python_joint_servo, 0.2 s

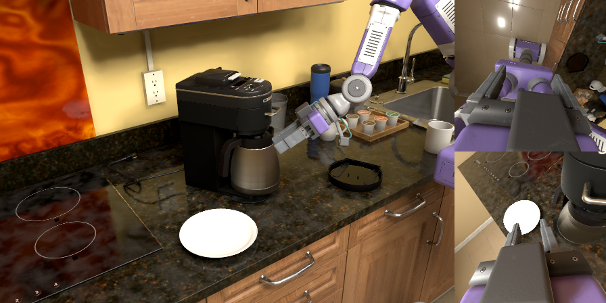R joints 16 21 -4 127 29 -36 -27, 508 -391 221, 72 -40 -57, -55 -83 -10, 40. L joints -50 11 -2 90 -13 94 48, 297 -5 481, 0 0 -100, 0 -100 0, 94. Torso joints 366. Camera 1112 326 664, -48 -76 -44, -84 55 -4
right.servo_j([0.287, 0.368, -0.067, 2.208, 0.499, -0.634, -0.463])
right.gripper.move(0.040)
left.servo_j([-0.865, 0.200, -0.037, 1.566, -0.228, 1.636, 0.842])
left.gripper.move(0.094)
torso.move(0.366)

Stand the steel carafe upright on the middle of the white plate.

right.servo_j([0.241, 0.476, -0.081, 2.153, 0.625, -0.803, -0.440])
